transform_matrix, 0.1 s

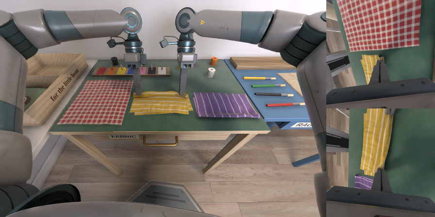R 549 -25 831, -32 -4 -95, 94 12 -32, 2. L 523 170 830, -32 -5 -95, 94 12 -32, 2. Base. Camera 133 10 1192, 64 8 -76, 12 -99 0
right matrix: -0.125 0.939 -0.321 0.549 0.992 0.118 -0.041 -0.025 0.000 -0.323 -0.946 0.831; gripper: 0.002
left matrix: -0.130 0.939 -0.317 0.523 0.992 0.122 -0.046 0.170 -0.004 -0.321 -0.947 0.830; gripper: 0.002
base: 0.000 0.000 0.000

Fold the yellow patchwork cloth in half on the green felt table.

right matrix: -0.125 0.933 -0.338 0.558 0.992 0.117 -0.043 -0.024 -0.001 -0.341 -0.940 0.821; gripper: 0.000
left matrix: -0.130 0.933 -0.335 0.534 0.992 0.121 -0.049 0.171 -0.005 -0.338 -0.941 0.821; gripper: 0.000
